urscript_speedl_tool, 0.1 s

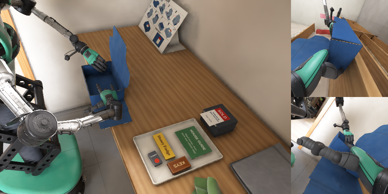R -167 814 794, -14 88 46, -36 -47 80, 89, tips 123 10 40, 28 143 97, -4 84 128, -13 73 121, -40 120 89. L -214 787 1035, 65 76 7, -39 24 89, 7, tips 16 -39 123, 21 -60 124, 4 -62 126, -12 -66 122, -26 -70 110. Base. Camera 1573, 3 69 72, 100 -5 0

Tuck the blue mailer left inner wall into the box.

speedl(in_tool([-0.008, 0.076, -0.172, 0.11, -0.03, 0.20]), a=5) # right
rq_move(0) # right
set_thumb([-0.254, -0.070, 0.237]) # right
set_index([-0.006, -0.044, 0.018]) # right
set_middle([0.000, 0.000, 0.000]) # right
set_ring([0.000, 0.000, 0.000]) # right
set_little([0.000, 0.000, 0.000]) # right
speedl(in_tool([0.000, 0.000, 0.000, 0.00, 0.00, 0.00]), a=5) # left
rq_move(255) # left
set_thumb([0.000, 0.000, 0.000]) # left
set_index([0.000, 0.000, 0.000]) # left
set_middle([0.000, 0.000, 0.000]) # left
set_ring([0.000, 0.000, 0.000]) # left
set_little([0.000, 0.000, 0.000]) # left
set_base([-0.001, 0.002, 0.01])
